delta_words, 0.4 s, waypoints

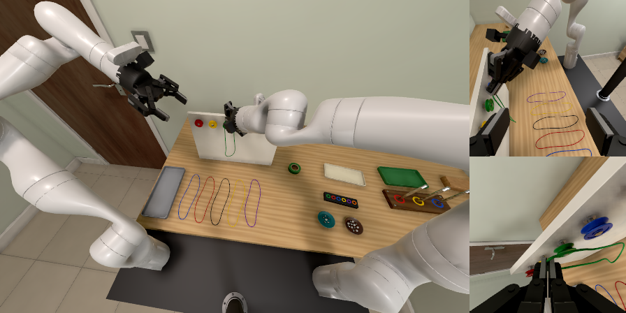R -19 371 469, -38 57 72, 48 79 -38, 1. L -175 269 394, 79 52 -31, -35 -2 -94, 85. Camera 700, 0 78 62, 100 0 0

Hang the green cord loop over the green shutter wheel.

R left 3 away 11 tipaway 0 close 1
